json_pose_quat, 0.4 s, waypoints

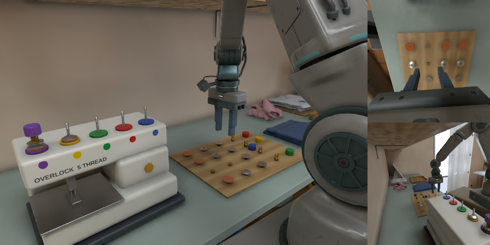R 480 -162 142, 0 1 -100, 100 8 0, 43. Base. Camera -44 329 418, 79 -51 -34, -55 -83 -2
{"arm": {"position": [0.480, -0.162, 0.142], "rotation": [0.003, -0.678, -0.735, -0.003], "gripper": 0.043}, "base": [0.000, 0.000, 0.000]}

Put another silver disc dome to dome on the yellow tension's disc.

{"arm": {"position": [0.478, -0.263, 0.054], "rotation": [0.000, -0.678, -0.735, -0.004]}}
